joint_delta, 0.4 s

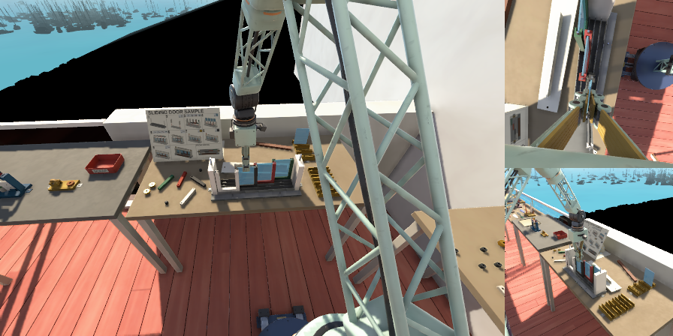R joints -16 36 111 0 33 105, 718 191 165, 0 0 -100, -100 0 0, 3. Torso joints 149. Base. Camera 62 205 783, 72 -5 -69, -7 -100 0

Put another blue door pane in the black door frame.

R500500499500501500513
